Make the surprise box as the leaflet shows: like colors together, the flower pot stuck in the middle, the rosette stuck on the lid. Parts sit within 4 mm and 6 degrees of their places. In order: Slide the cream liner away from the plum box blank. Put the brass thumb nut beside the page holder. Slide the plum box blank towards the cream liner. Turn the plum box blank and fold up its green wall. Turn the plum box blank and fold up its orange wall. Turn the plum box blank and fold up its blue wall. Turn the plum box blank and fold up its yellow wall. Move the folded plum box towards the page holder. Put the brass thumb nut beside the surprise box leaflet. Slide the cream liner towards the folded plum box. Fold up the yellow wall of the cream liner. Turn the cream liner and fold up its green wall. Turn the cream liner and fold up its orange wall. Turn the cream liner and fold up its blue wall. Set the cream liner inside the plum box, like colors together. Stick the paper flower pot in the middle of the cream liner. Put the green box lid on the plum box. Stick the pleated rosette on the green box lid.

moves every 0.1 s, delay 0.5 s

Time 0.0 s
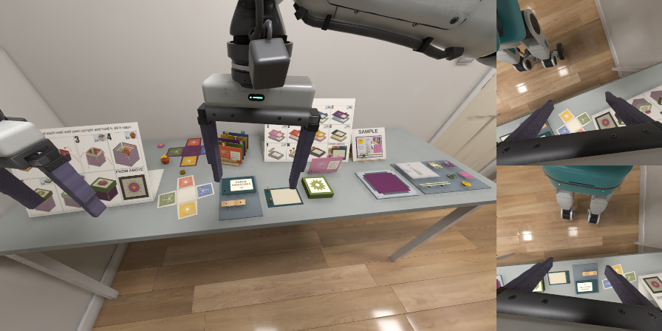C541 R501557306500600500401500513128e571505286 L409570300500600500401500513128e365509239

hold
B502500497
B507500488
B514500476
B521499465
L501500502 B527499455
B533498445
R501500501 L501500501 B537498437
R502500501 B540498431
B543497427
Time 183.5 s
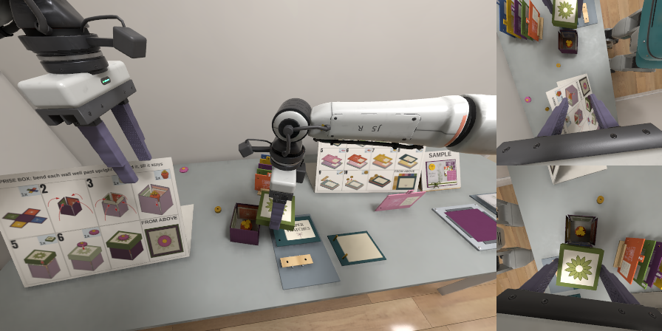C541 R514599320500600500518500598097e582522289 L443556314500600500505500400054e381518283

hold
R499501500
R494504502499500500500
R487507504497500500500
R478511506495500500500
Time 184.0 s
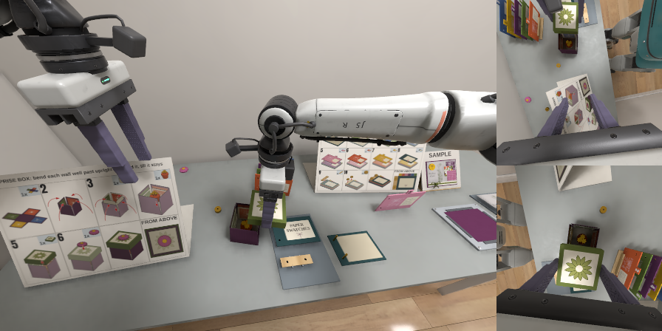C541 R511599320500600500514500599097e580522290 L443556314500600500505500400054e381518283

R472514507495500501500
R474515506495501501500
R480514505496501500500
R489513503
R496512501
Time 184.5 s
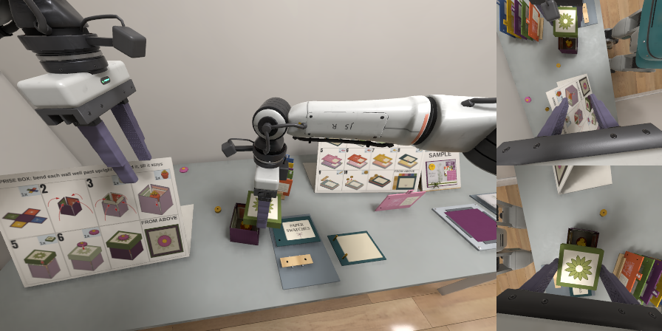C541 R505602321499600496514504599097e573525292 L443556314500600500505500400054e380518283

R500508499
R500505497
R500503496502500500500
R500503496505500500500
R500504499507500500500
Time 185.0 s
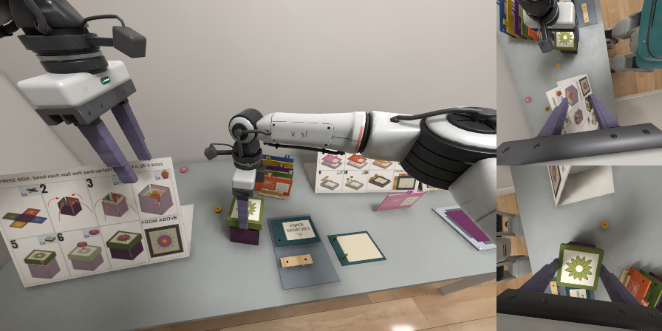C541 R496610323499599490515510598097e562531295 L443556314500600500505500400054e381518283

R500505501507500499500
R500507501504500499500
R499509501
R499508500
R499506500
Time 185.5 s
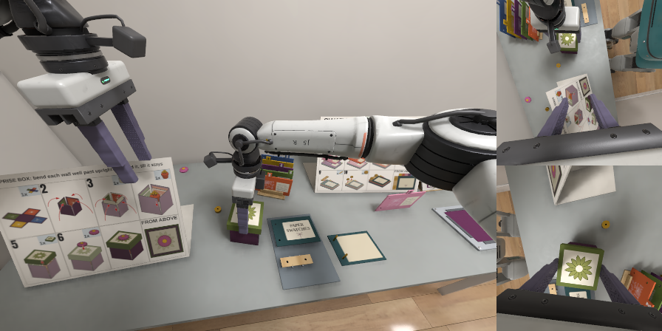C541 R496612322499600496515504599097e565531295 L443556314500600500505500400054e380518283

hold
hold
hold
R500501500500500500513
hold
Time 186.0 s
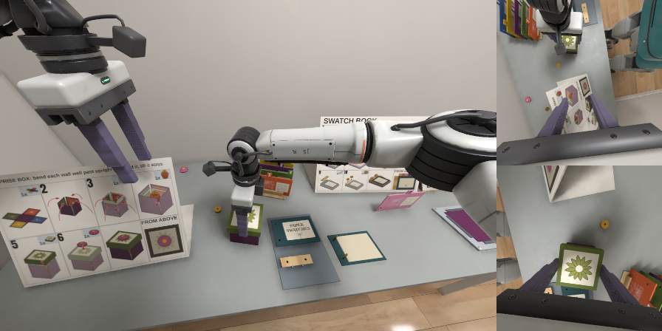C541 R496616322500600500515500599097e564532295 L443556314500600500505500400054e381518283

hold
hold
hold
hold
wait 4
R500498500
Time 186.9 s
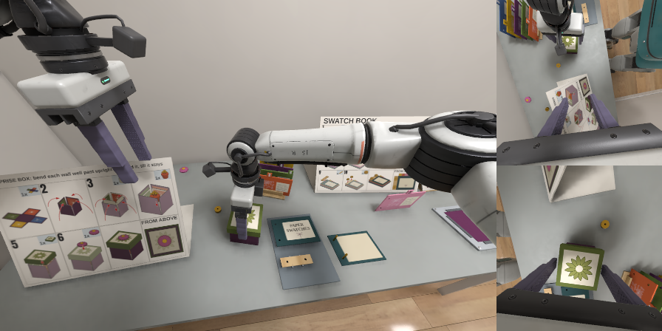C541 R496616322500600500515500599110e564532295 L443556314500600500505500400054e381518283

R500495500
R500486500
R500474500
R500470500
R500476499
R500485500
R500494500
R500498500
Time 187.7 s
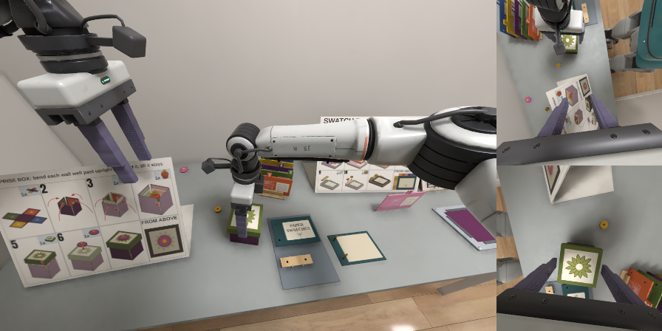C541 R496610322500600500515500599110e564529294 L443556314500600500505500400054e381518283

R500500500
hold
B500500497
B500500486
B500500472
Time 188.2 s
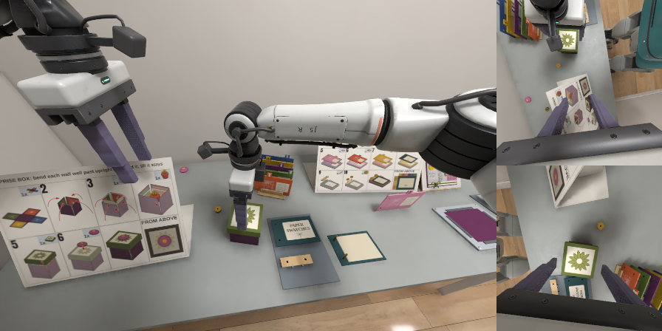C541 R496602322500600500515500599110e565525294 L443556314500600500505500400054e381518283

R501500500 B500500458
L502500501 B500500446
R501500500 B500500437
B500500431
R501500500 B500500429
B500500430
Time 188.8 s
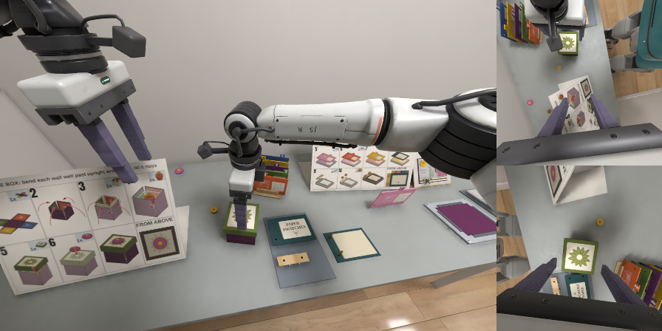C541 R496602322500600500515500599110e567525292 L443556314500600500505500400054e382518285

B500500435
B500500442
B500500452
R499500500 B500500465
L499500499 B500500480
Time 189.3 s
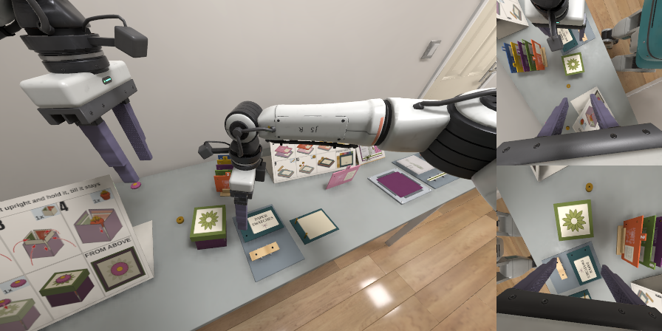C541 R496602322500600500515500599110e567525292 L443556314500600500505500400054e383518286

B500500493
R499500500
R499500500 L499500500
hold
hold
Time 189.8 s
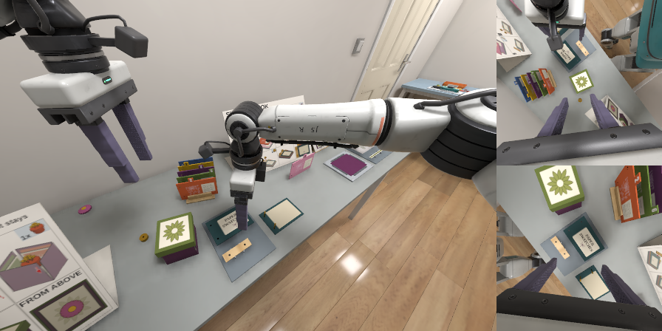C541 R496602322500600500515500599110e565525293 L443556314500600500505500400054e381518284

L494504502500502500500e495500494
L485509504500503500500e490501488
L474516506500506500500e484509484
L465521508500508500500
L459526510500509500500
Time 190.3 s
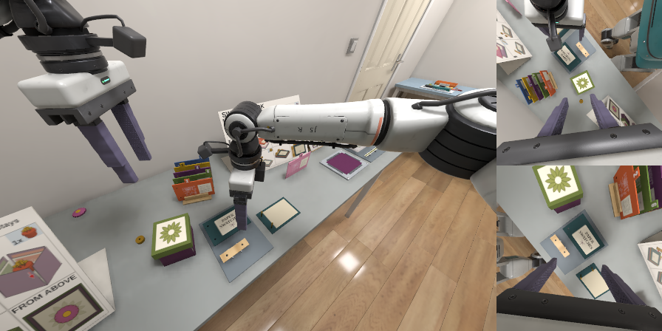C541 R496602322500600500515500599110e565525294 L443556314500600500505500400054e381518283

L457527511500510500500
L457527511500511500500
L457526511500511501500
L456526511500510501500
L456527511501510500500
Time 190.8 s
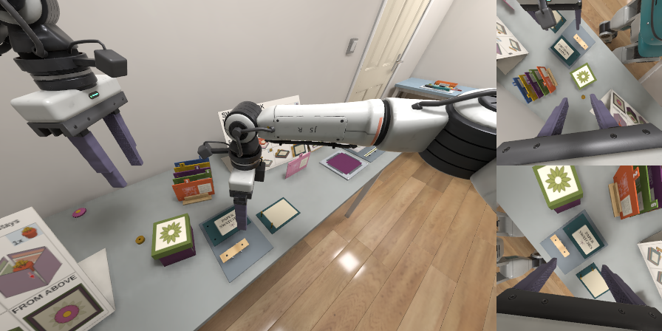C541 R496603322500600500515500599110e565525294 L430564317500600500494500400054e372525274

L456527511501510500500
L456527511500511501500
L457527511500511501500
L457527511501510501500
L456527511501510501500
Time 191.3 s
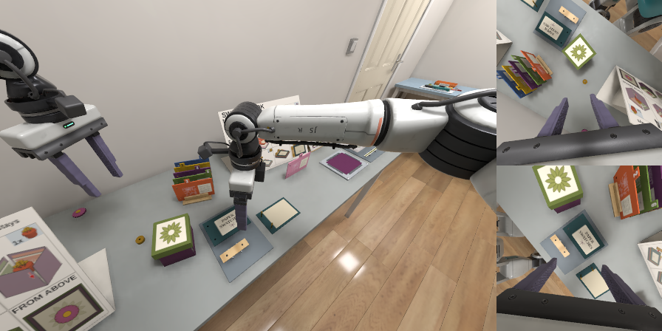C541 R496603322500600500515500599110e565525294 L406579323501600499475500403054e365533262

L456527511500511501500
L457527511500511500500
L457526511501510500500
L457526511501510501500
L458527512501511501500
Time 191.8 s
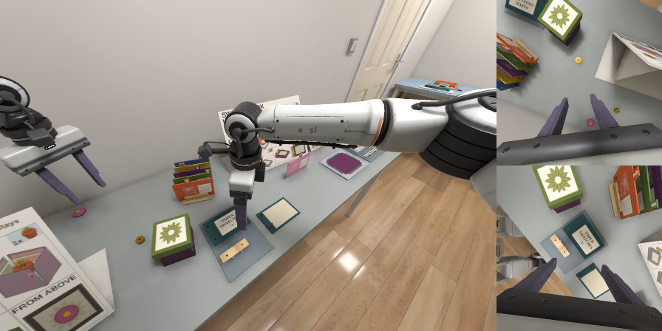C541 R496603322500600500515500599110e565525294 L382594329500600500457500410054e363537257

L460528512501511501500
L464528511500510501500
L474528508500507500500e509504520
L484527506
L493520504501501501500
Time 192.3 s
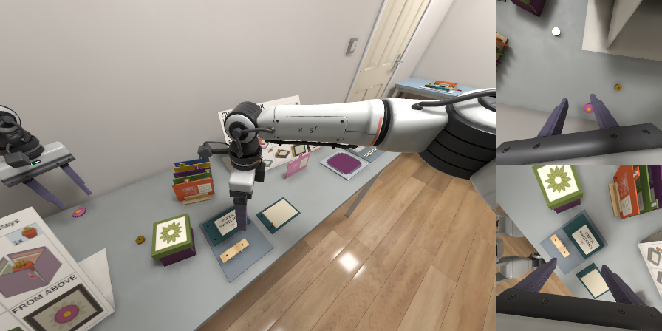C541 R496603322500600500515500599110e565525294 L357609335500600499440500420054e364539262

L499514502
L501507501
hold
L500500500
hold
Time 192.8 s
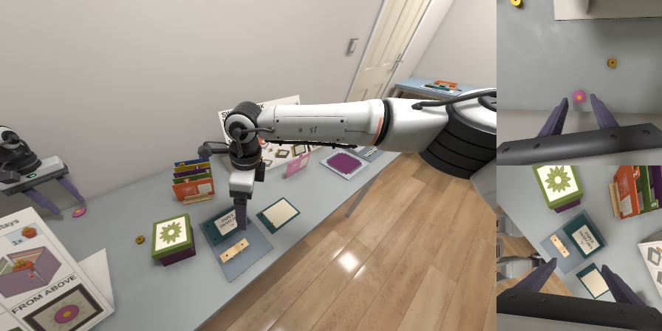C541 R496603322500600500515500599110e565525294 L342624339500600499430500429054e369542271

hold
L500503501
L500507501
L500512501501500499500
L500513501
L500510501
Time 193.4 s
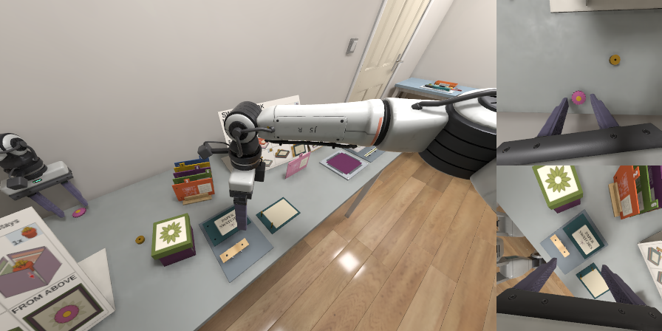C541 R496602322500600500515500599110e565525294 L342627339500600499430499429054e369543271

L500505501
L500502500
hold
L500500500500500500480
hold
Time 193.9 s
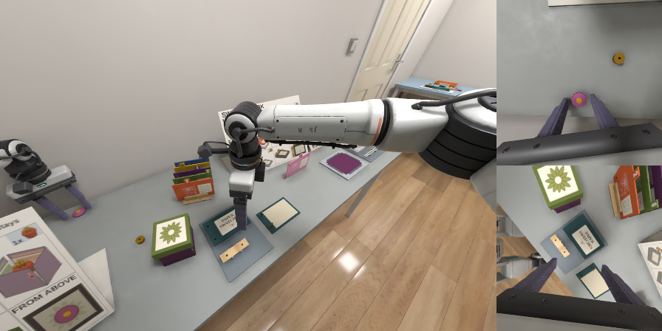C541 R496603322500600500515500599110e565525294 L342632339501600500430501429054e370545272

hold
hold
hold
hold
hold
hold
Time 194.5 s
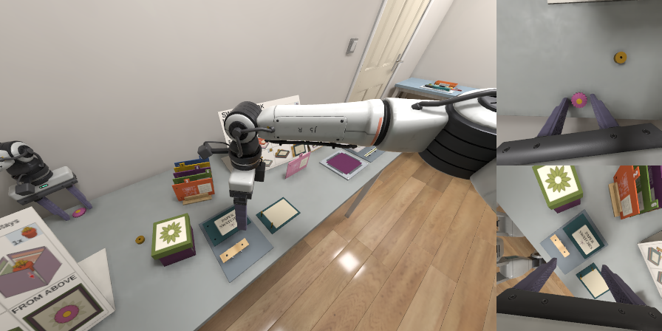C541 R496602322500600500515500599110e565525294 L342633340501600500430501429042e370545273

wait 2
L500495500
L501488499
L503479499
L506472498
L517474495
L529480491
L540485488
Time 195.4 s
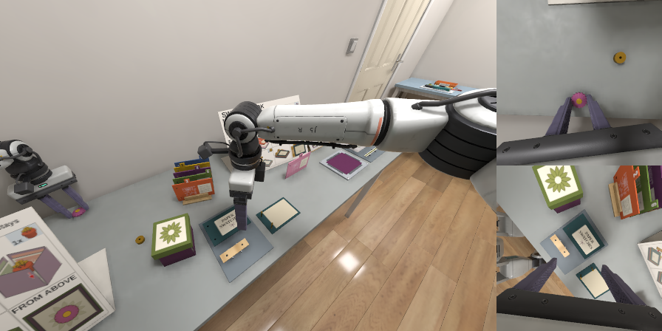C541 R496603322500600500515500599110e565525294 L342630339501600500430501429037e369544272

L548489486
L551491485
L552492485
L552492485
L552492484
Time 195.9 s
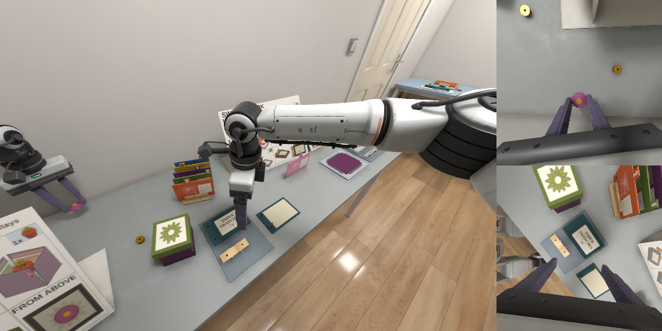C541 R496603322500600500515500599110e565525294 L354618336500600501430501429037e364540262

L552491485499500500500
L552491485
L552492485
L552492484
Re500501500 L552492484e506495516
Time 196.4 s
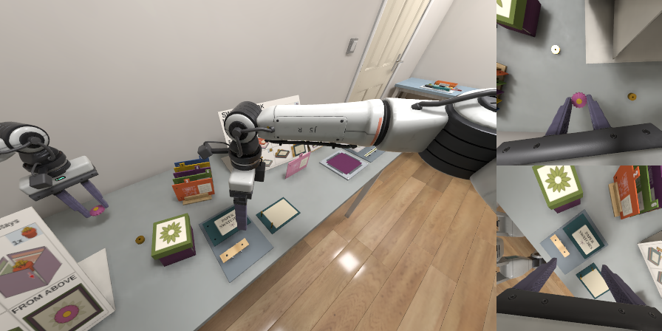C541 R496603322500600500515500599110e565525294 L382613327500600501430501429037e362539255

L551491485
L551490486
L551492485
L549492485
L545492487
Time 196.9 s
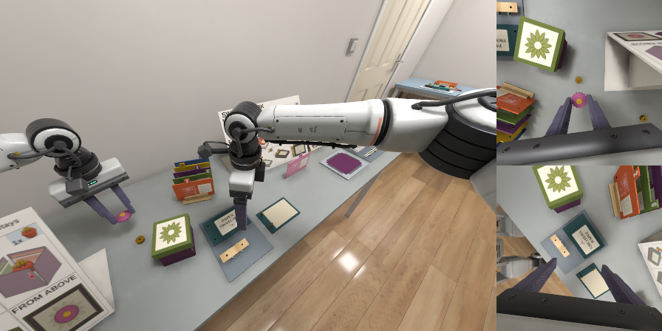C541 R496602322500600500515500599110e565525294 L411608319499600501430500429037e364538260

L534494491
L522497493e511494515
L510498496
L503499499
hold
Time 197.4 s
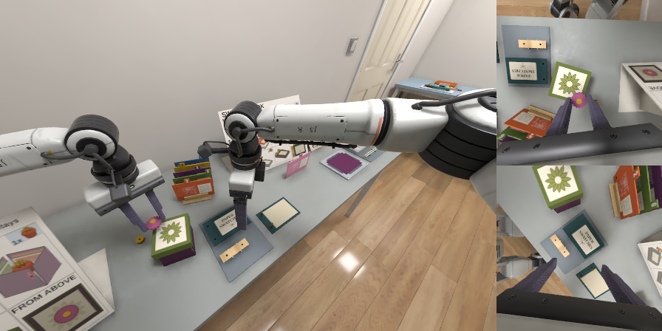C541 R496602322500600500515500599110e565525294 L438603311499600500430500429037e372536276

hold
L499504501
L499509501
L499514500500500499500
L499517500
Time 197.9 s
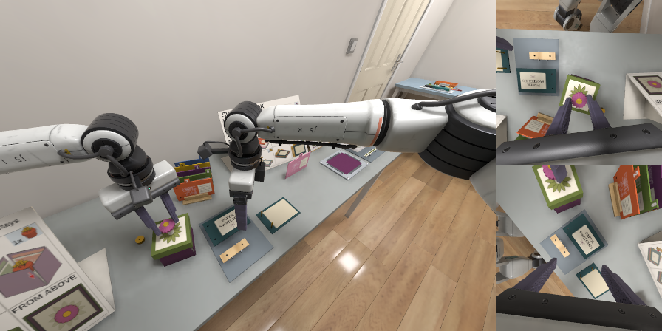C541 R496602322500600500515500599110e565525294 L444602309499600500430500429037e375534280

L499515500
L500511501
L500508501
L501505500
hold
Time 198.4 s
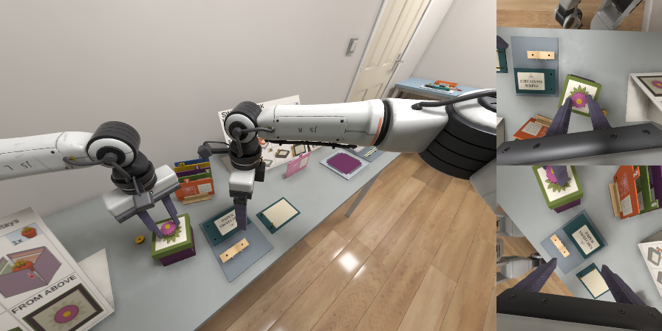C541 R496602322500600500515500599110e565525294 L443608309500600500430500429037e374536279

L500504500
hold
hold
hold
L500502500
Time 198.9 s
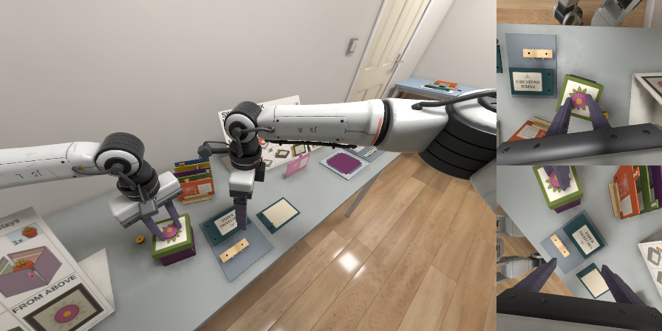C541 R496602322500600500515500599110e565525294 L443611310500600500430500429037e374538280

L500500500
L500499500
L500497500
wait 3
L500501500
L500502500
L500502500
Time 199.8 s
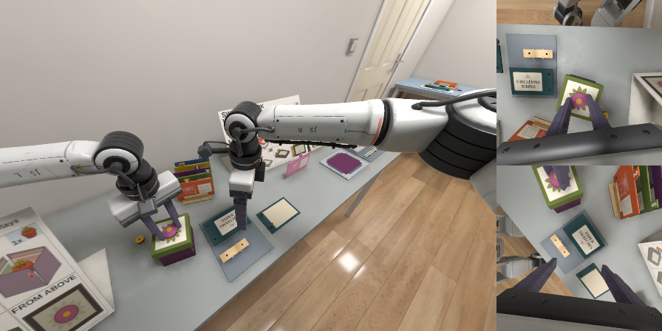C541 R496602322500600500515500599110e565525294 L443610309500600500430500429037e374537280

L500502500500500500515
hold
hold
hold
hold
hold
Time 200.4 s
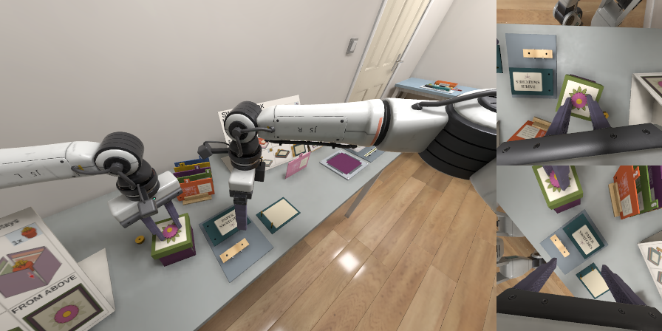C541 R496602322500600500515500599110e565525294 L443611310500600500430500429037e374538280

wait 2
L500498500
L500488500
L500477500
L500465500
L500458499
L500464500
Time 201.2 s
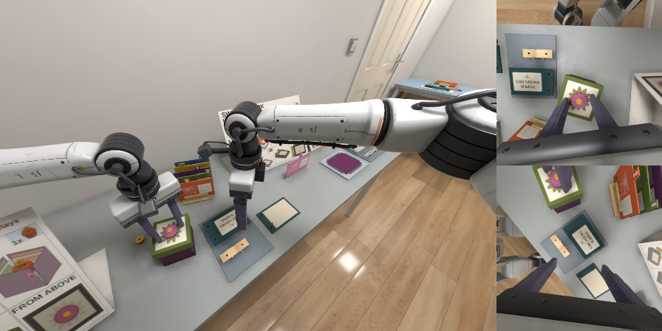C541 R496602322500600500515500599110e565525294 L443611309500600500430500429052e374538280

L500475500e502488501
L500488500
hold
L500500500
hold
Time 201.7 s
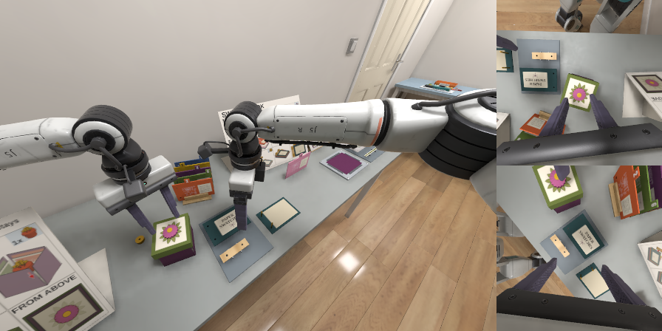C541 R496602322500600500515500599110e565525294 L443595309501600501430501429052e374532279

hold
hold
hold
hold
hold
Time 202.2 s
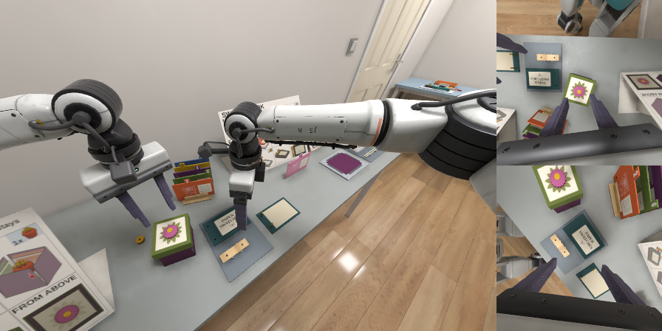C541 R496603322500600500515500599110e565525294 L443590309500600500430500429052e374530279

hold
hold
hold
hold
hold
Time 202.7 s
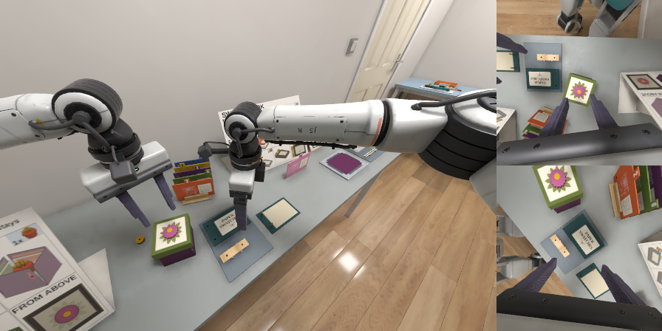C541 R496603322500600500515500599110e565525294 L443590309500600500430500429052e374530279

done
